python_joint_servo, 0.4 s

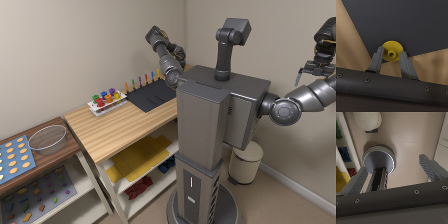R joints -31 140 54 119 -75 40 160, 427 -310 271, 0 0 -100, 0 -100 0, 110. L joints -42 127 10 110 -46 13 94, 428 508 31, 0 0 -100, 63 78 0, 34. Torso joints 686. Base. Camera -635 -289 754, 60 54 -59, 63 -77 -7
right.servo_j([-0.546, 2.448, 0.945, 2.069, -1.317, 0.699, 2.790])
right.gripper.move(0.110)
left.servo_j([-0.727, 2.218, 0.171, 1.925, -0.806, 0.229, 1.639])
left.gripper.move(0.034)
torso.move(0.686)
base.move(0.000, 0.000, 0.000)

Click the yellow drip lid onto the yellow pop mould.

left.servo_j([-0.724, 2.214, 0.169, 1.925, -0.805, 0.230, 1.635])
left.gripper.move(0.010)
